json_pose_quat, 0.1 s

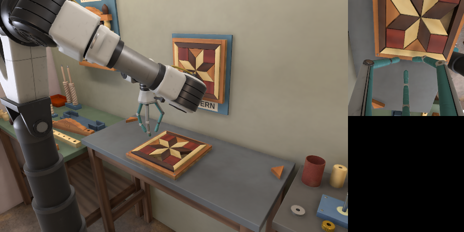R 449 -69 59, 0 0 -100, -92 40 1, 43, tips 0 -27 199, 24 14 200, -24 14 199. Base. Camera -253 -787 563, 71 58 -40, 62 -78 -4
{"arm": {"position": [0.449, -0.069, 0.059], "rotation": [0.001, 0.550, -0.835, -0.003], "gripper": 0.043, "thumb": [0.000, -0.027, 0.199], "index": [0.024, 0.014, 0.200], "middle": [-0.024, 0.014, 0.199]}, "base": [0.000, 0.000, 0.000]}

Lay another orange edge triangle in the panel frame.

{"arm": {"position": [0.479, 0.002, 0.060], "rotation": [-0.001, 0.593, -0.805, 0.000], "gripper": 0.042, "index": [0.024, 0.014, 0.199]}}
